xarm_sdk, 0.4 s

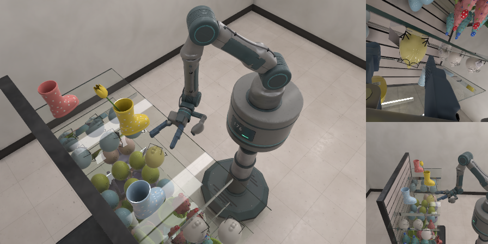R 537 -108 54, 88 42 -21, -43 90 -1, 90. Camera 935 396 1068, -41 -44 -80, -73 68 0
arm.set_servo_cartesian([536.6, -108.0, 53.8, -178.4, 77.7, -153.2])
arm.set_gripper_position(845)

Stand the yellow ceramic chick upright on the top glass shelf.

arm.set_servo_cartesian([557.8, -98.0, 49.0, -179.0, 77.9, -154.1])
arm.set_gripper_position(850)
